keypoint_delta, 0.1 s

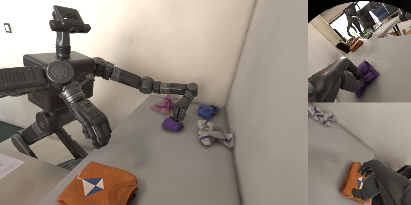R -160 341 454, 0 100 0, 93 0 -38, 50, tips 15 14 124, 21 79 125, 4 79 125, -12 79 122, -28 81 110. L 164 462 854, -21 93 -31, 50 37 78, 0, tips 14 -36 124, 17 -49 125, 5 -48 126, -13 -47 121, -28 -49 110. Base. Camera 1304, 4 40 92, 100 -9 0

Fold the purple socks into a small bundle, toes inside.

R500500500504500498496500502t500499500m500500500r500499500l500500500 L500503500501499501501499501t504476491i502514494m500508495r500499500l500500500 B500500500
